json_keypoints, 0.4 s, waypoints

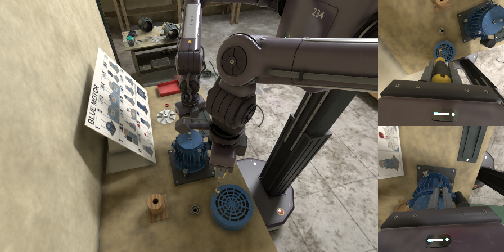R 448 -69 205, 0 0 -100, -98 -19 0, 9. L 447 247 386, -1 -1 -100, -42 -91 1, 33. Base. Camera 570 475 821, -13 -65 -75, -97 23 -3
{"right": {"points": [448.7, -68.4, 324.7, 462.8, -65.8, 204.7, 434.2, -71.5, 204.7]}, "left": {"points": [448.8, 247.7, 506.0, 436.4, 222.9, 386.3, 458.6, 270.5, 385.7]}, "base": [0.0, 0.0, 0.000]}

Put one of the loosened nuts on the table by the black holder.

{"right": {"points": [446.9, -92.9, 344.2, 456.6, -91.4, 224.2, 437.0, -95.0, 224.2]}, "left": {"points": [448.7, 247.8, 506.4, 443.2, 237.8, 386.5, 451.6, 255.9, 386.3]}, "base": [0.0, -0.1, 0.000]}
